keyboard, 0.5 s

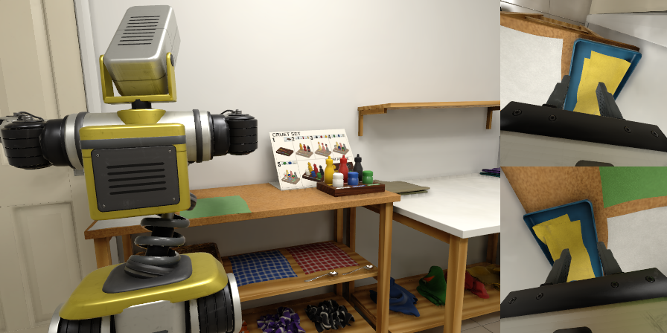R -347 188 1145, -14 98 15, 24 18 -95, 46. L -536 189 1099, 6 98 20, -24 -18 95, 46. Base. Camera 301, -1 15 99, 100 4 0

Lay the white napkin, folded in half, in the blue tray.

R> d13 f12 s78 k6 l1 L> d12 f12 s78 k6 e1 l1
